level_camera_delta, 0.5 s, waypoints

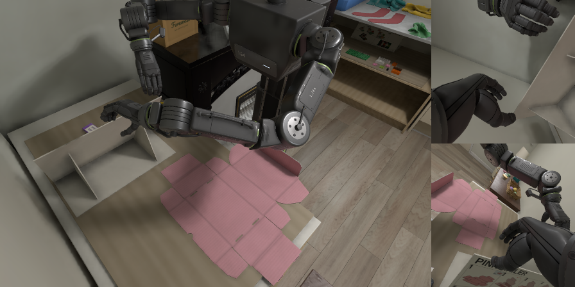R -188 494 702, -8 100 3, 44 6 -90, 36, tips 13 15 104, 18 64 105, 4 64 105, -10 65 102, -23 66 92. L -248 474 501, -66 75 -3, 60 50 -63, 37, tips 13 -14 105, 18 -64 105, 3 -64 105, -10 -65 102, -23 -66 92. Base. Camera 824, 1 73 68, 100 -2 0

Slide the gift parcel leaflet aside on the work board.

R497525497528475523498t500502500i500498500m500497500r500497500l500497500 L428538553500499500497t500497500i500502500m500502500r500503500l500502500 B500500500
